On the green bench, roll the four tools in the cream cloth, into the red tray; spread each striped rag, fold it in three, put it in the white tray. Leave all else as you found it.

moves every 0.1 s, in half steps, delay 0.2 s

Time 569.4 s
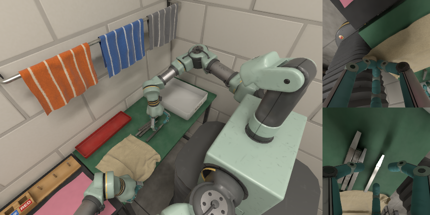C545 R492690407511599487568483428057t500464638i532518638m468518638e547607442 L469693318527593526423504564000t500509644i505497642m495497641e445611238

R517504546495512496500
R519508543495510496500
R519508538495508496500
R517508531497506497500
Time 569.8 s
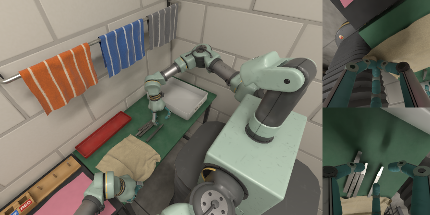C545 R495691415513598483562479425057t500464638i532518638m468518638e551608444 L469693318527593526423504564000t500509644i505497642m495497641e445611238

R514506523499506497500
R510502513
R506500507
hold
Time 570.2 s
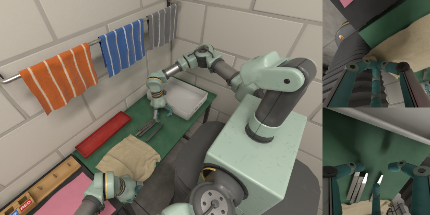C545 R497693420514597481558476422057t500464638i532518638m468518638e553609446 L469693318527593526423504564000t500509644i505497642m495497641e445611238

hold
hold
R503502499
R503506499
R503510499
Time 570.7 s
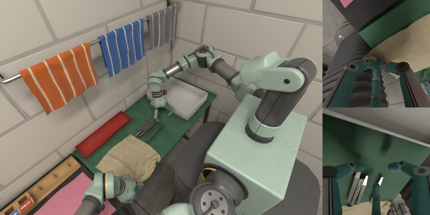C545 R497693421514597481558476422057t500464638i532518638m468518638e553609446 L469693318527593526423504564000t500509644i505497642m495497641e445611238

R503512499
R503512499
R503510499
R502506501500500500500
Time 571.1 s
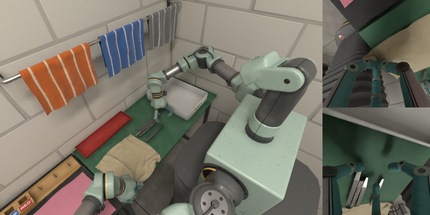C545 R497695420514597481558476422057t500464638i532518638m468518638e553611446 L469693318527593526423504564000t500509644i505497642m495497641e445611238

hold
hold
hold
hold
